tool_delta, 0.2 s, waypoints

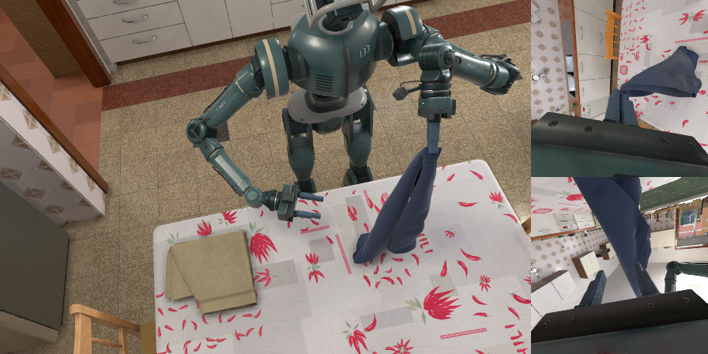R 38 1165 580, 98 1 -22, 22 1 98, 50. L 310 847 567, -2 69 -72, 4 72 69, 4. Base. Camera 1404, -9 85 51, 99 11 0

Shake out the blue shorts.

R497507505506500500500 L498498501496492486502 B499500500
